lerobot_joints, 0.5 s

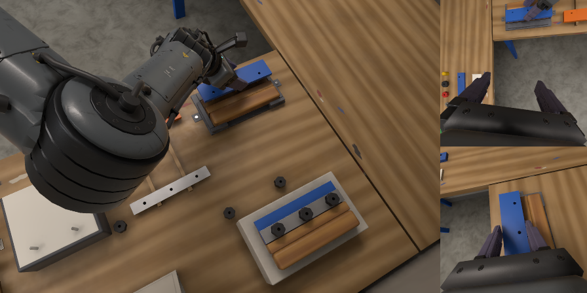R joints 55 63 -101 108 -10 -44 -79, 491 -302 933, 63 0 -78, 1 -100 0, 50. L joints 81 23 -86 90 -66 -6 -129, 530 -16 1107, 13 -39 -91, -96 18 -21, 94. Torso joints 579. Base. Camera 225 -660 1552, 21 30 -93, 89 -46 5
{"right_j1.pos": 55.1, "right_j2.pos": 62.9, "right_j3.pos": -100.6, "right_j4.pos": 108.3, "right_j5.pos": -9.6, "right_j6.pos": -43.9, "right_j7.pos": -78.9, "right_grip.pos": 53, "left_j1.pos": 80.7, "left_j2.pos": 22.7, "left_j3.pos": -86.1, "left_j4.pos": 89.9, "left_j5.pos": -65.8, "left_j6.pos": -5.7, "left_j7.pos": -129.2, "left_grip.pos": 100, "t1.pos": 578.8, "forward.pos": 0.0, "left.pos": 0.0, "turn_left.pos": 0.0}

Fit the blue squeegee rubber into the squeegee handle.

{"right_j1.pos": 54.4, "right_j2.pos": 62.1, "right_j3.pos": -101.0, "right_j4.pos": 107.1, "right_j5.pos": -8.2, "right_j6.pos": -43.5, "right_j7.pos": -79.7, "right_grip.pos": 43, "left_j1.pos": 80.7, "left_j2.pos": 22.7, "left_j3.pos": -86.1, "left_j4.pos": 89.9, "left_j5.pos": -65.8, "left_j6.pos": -5.6, "left_j7.pos": -129.3, "left_grip.pos": 100, "t1.pos": 578.8, "forward.pos": 0.2, "left.pos": 0.1, "turn_left.pos": 0.0}
